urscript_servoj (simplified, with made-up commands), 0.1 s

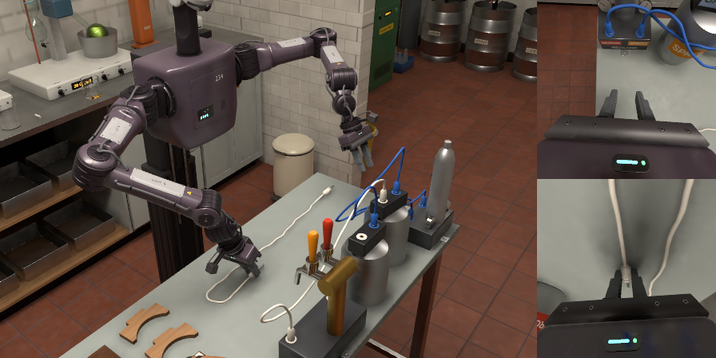R joints 84 64 -111 104 -44 6 34, 466 -218 19, 13 41 -90, -99 -3 -16, 16. L joints 100 66 -104 115 -63 -17 -50, 536 267 160, 48 -4 -88, -8 -100 0, 32. Torso joints 761. Base. Camera 1248 -1088 1041, -54 66 -52, 78 63 -2
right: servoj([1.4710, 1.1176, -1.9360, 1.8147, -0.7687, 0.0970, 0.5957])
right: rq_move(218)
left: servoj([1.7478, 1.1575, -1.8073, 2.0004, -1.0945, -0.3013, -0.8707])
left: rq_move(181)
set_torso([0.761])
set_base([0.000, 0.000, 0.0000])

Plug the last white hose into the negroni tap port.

right: servoj([1.4911, 1.1198, -1.9346, 1.8324, -0.7915, 0.0768, 0.5779])
right: rq_move(254)
